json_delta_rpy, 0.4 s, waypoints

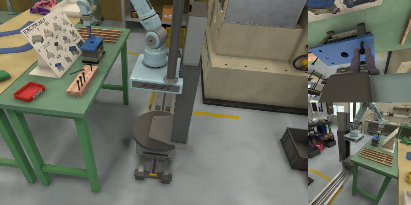R 526 -97 974, 0 -1 -100, 1 -100 1, 12. Base. Camera -92 1323 1597, 8 -77 -63, -99 -14 4

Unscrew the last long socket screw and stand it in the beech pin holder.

{"arm": {"position": {"x": -8.8, "y": 27.8, "z": 69.4}, "rotation": {"roll": 0.0, "pitch": 0.1, "yaw": 0.0}, "grip": 0.10}, "base": {"forward": 0.0, "left": 0.1, "turn_left": 0.0}}
